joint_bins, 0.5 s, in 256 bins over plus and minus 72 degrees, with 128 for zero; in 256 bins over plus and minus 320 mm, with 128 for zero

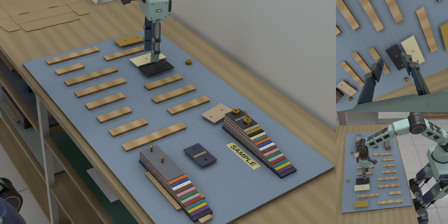R joints -17 49 -21 81 19 54 5, 610 37 101, -1 0 -100, 23 97 0, 55. Torso joints 396. Base. Camera -142 -1113 894, 47 65 -60, 83 -55 5

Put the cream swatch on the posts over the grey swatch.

124 144 133 104 127 134 118 102 128 128 128 128
